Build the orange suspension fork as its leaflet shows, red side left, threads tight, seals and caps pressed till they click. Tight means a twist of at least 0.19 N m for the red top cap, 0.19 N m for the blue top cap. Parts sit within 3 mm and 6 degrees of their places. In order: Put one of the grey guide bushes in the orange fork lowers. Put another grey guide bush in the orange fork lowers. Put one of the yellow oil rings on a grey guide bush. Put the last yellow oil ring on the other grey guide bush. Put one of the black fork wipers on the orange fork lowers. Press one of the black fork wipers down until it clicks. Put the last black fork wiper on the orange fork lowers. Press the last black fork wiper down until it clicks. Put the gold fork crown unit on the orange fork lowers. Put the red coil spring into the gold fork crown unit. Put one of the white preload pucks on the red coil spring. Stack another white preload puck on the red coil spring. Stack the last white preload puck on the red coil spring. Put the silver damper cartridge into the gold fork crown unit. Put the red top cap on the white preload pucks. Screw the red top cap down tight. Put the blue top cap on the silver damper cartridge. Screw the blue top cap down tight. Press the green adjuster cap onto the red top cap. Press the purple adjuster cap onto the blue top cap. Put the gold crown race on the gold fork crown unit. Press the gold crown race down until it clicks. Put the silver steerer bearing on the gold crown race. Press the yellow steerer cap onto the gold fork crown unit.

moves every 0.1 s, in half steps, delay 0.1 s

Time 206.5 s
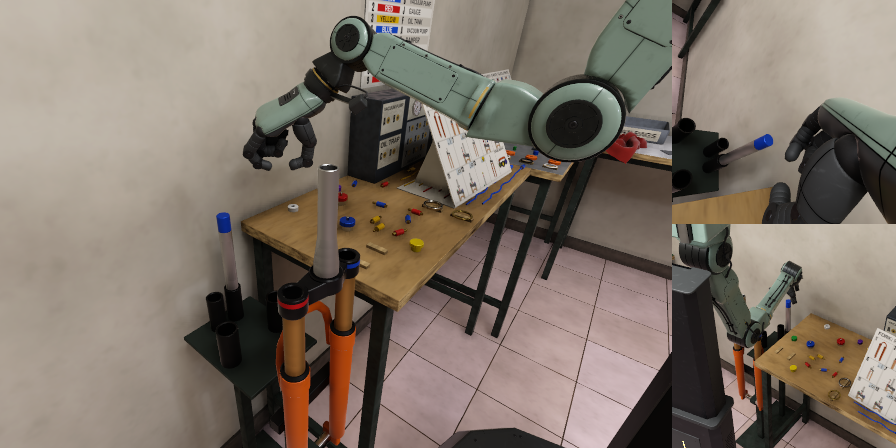C529 R478563423490597524405497470017t522531629i523582630m508553590r487549580e580523374

R508496600500456500500
R506498595499460498500
R500498584500466500500
R497500570500472500500
R495500562502476499500
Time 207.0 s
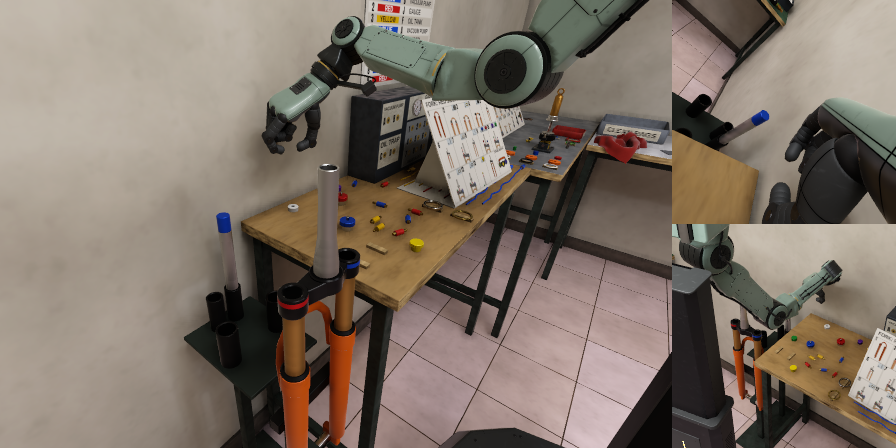C529 R479563448482597518421497438017t522531629i523582630m508553590r487549580e569510397

R494500560502482499500
R491500559500490500500
R490500553
R495500532
R500500509502500499500
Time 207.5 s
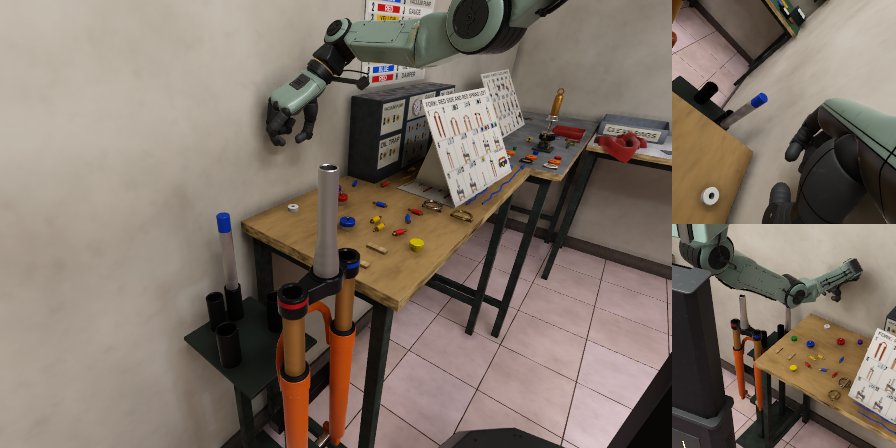C529 R477563462480597516428497431017t522531629i523582630m508553590r487549580e561495412

hold
hold
hold
hold
R500504500
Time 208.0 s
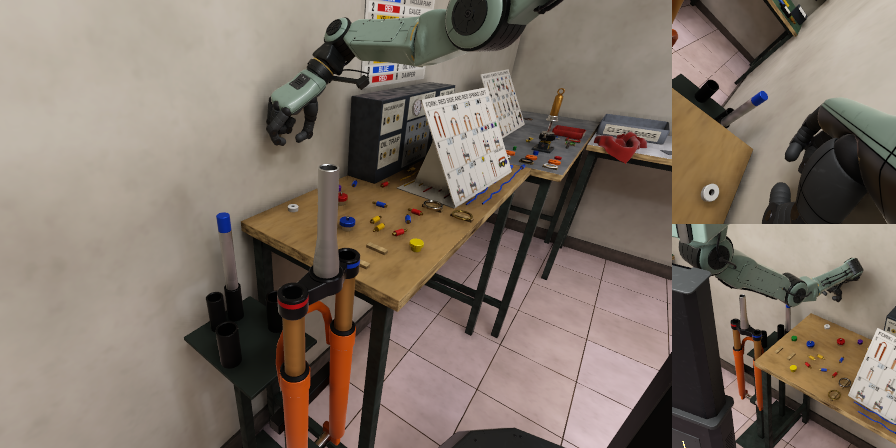C529 R477563462480597517428498431017t522531629i523582630m508553590r487549580e561495411

R499514498e500514500
R499528498e500530500
R500538500e500538500
R500548500e499536503
R500548500e499534503
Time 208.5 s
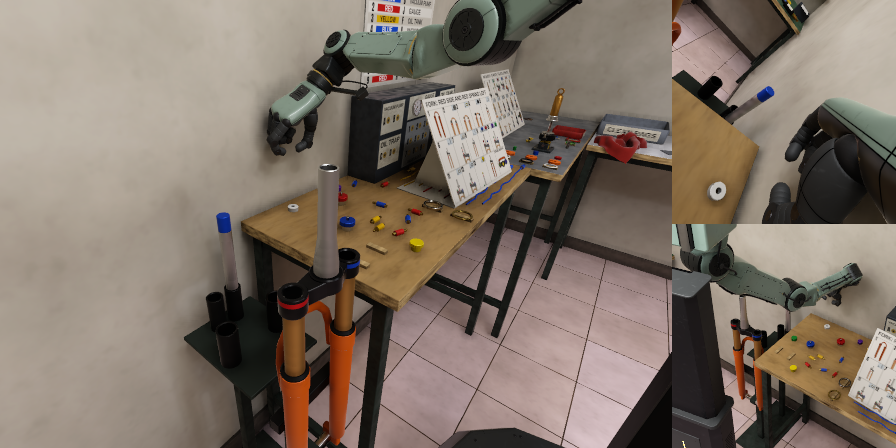C529 R477572462480597517428498431017t522531629i523582630m508553590r487549580e561503411

R500538500e498536501
R500534500e500538500
R500536500e500538500
R500536500e500538500
R500536500e500538500
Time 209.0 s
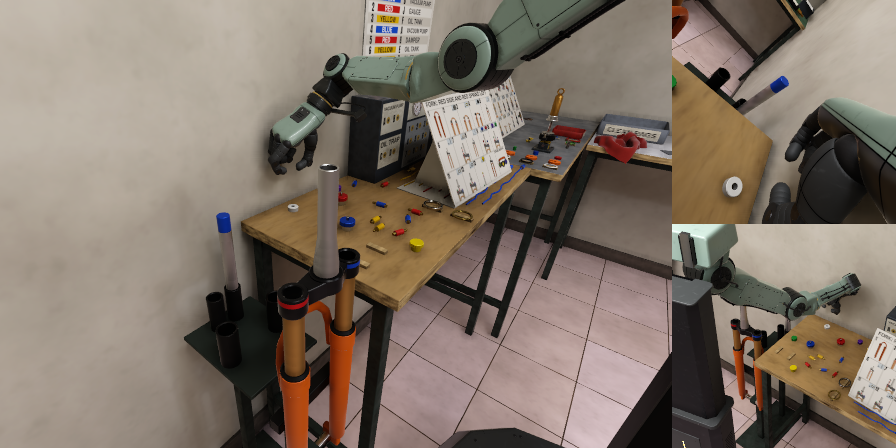C529 R477582462480597517428498431017t522531629i523582630m508553590r487549580e561511412

R500536500e500538500
R500536500e500538500
R500536500e500538500
R500538500e500538500
R500538500e500538500
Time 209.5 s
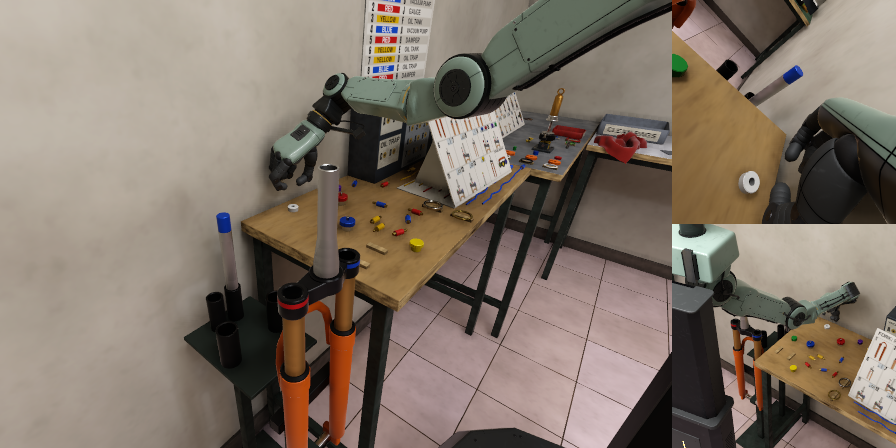C529 R477592462480597517428498431017t522531629i523582630m508553590r487549580e561521412

R500532500e500540500
R500520500e502538499
Re502522499
hold
hold
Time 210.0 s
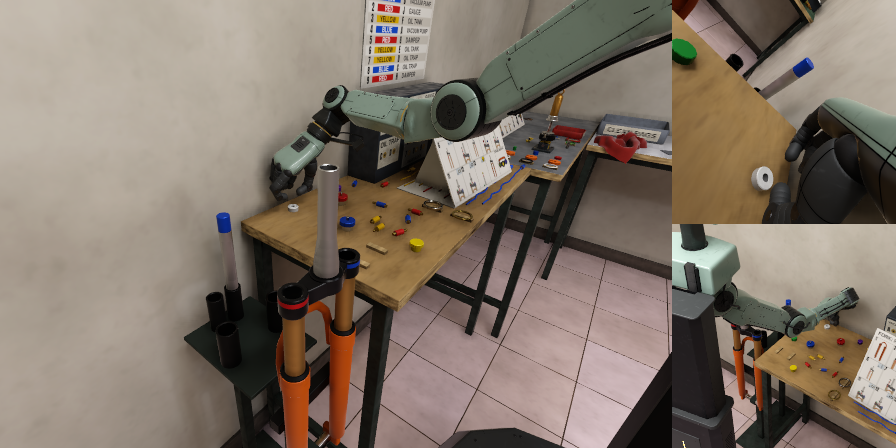C529 R477598462480597517428498431017t522531629i523582630m508553590r487549580e561531411

hold
hold
R500516500
R500530500
R500534500
R500530500
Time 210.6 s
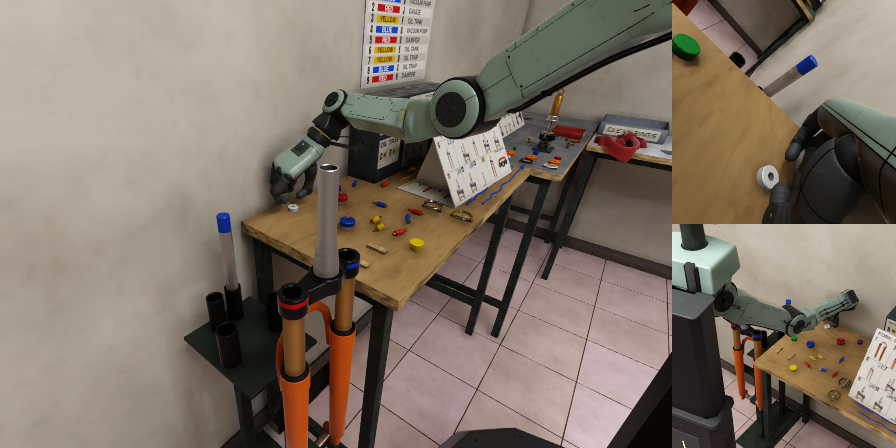C529 R477602462480597517428497431017t522531629i523582630m508553590r487549580e560529412

R500520500
hold
hold
hold
Rt500502500i500498500
Rt500505500i500495500
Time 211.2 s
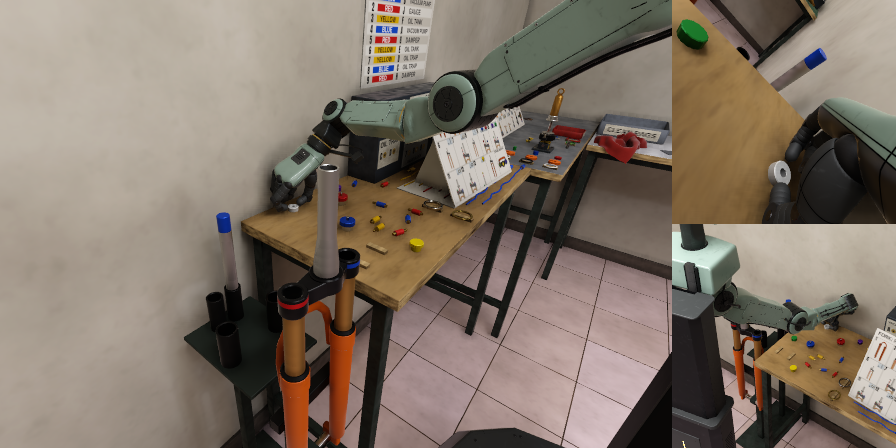C529 R477606462480597517428498431017t522531629i523582630m508553590r487549580e560528413

hold
Ri500495500
Ri500495500
Rt500497500i500499500
Rt500499499i500498499m500500499r500500499
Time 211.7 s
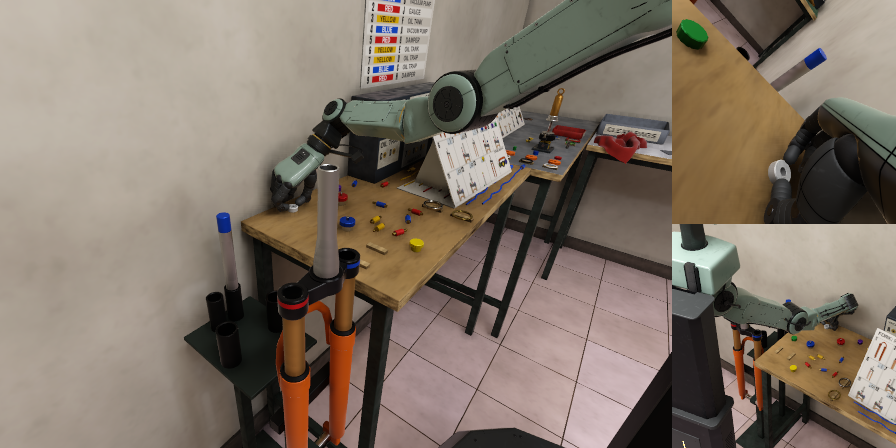C529 R477606462480597517428497431010t522535629i523576631m508553590r487549580e560528413

Rt501501498i501498498m500500496r500500496
Rt501504499i501496499
R500498500m500500496r500500496
R499494498i500496499m500500496r500500497
R499484498t500505498i500495498m500500496r500500497
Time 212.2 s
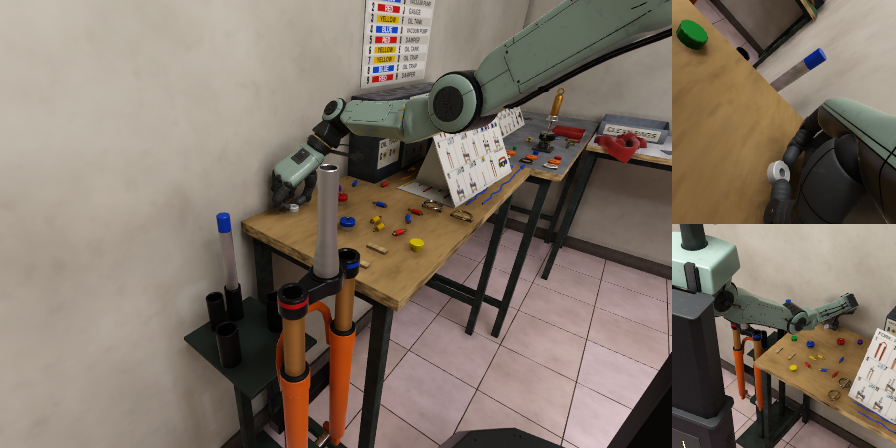C529 R477605462480597517428498431010t522535629i524575631m508553585r487549576e560528413

R500476500t500506498i501494498m500500496r500500497
R502484499m500500496r500501497
hold
R500500500t501506497i501494497m500500497r500501497
hold
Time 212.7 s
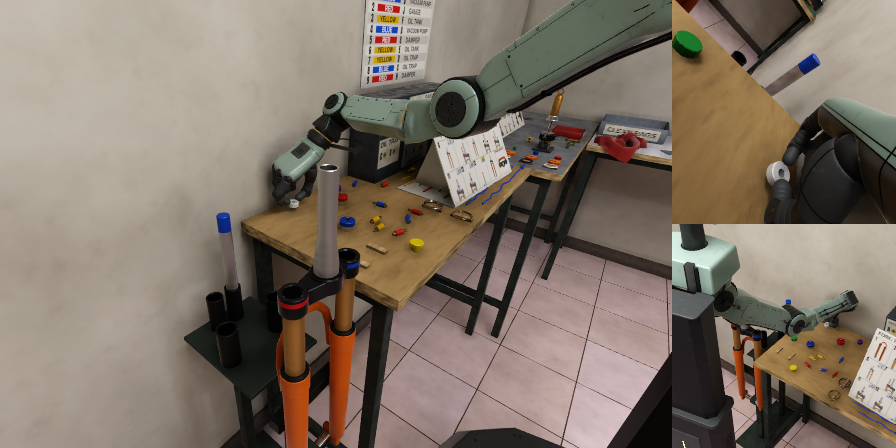C529 R477602462480597517428498431009t522535629i524574631m508553579r487550571e561530412

Rm500501498r500501497
hold
R504492491
R510480476
R515474465
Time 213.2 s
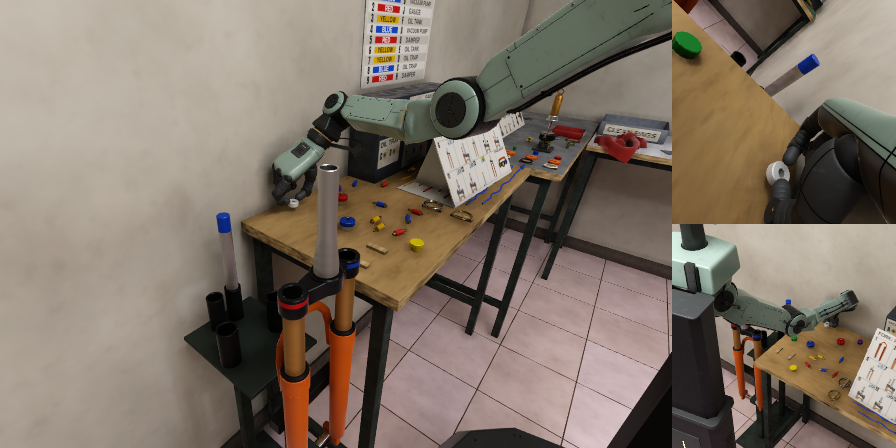C529 R477600461480597517428498431010t522535629i524575631m508554576r487551568e563534409

R515472456500504500500
R510470447500508500500
R508470443498510501500
R507470437497512499500
R504466427499516498500
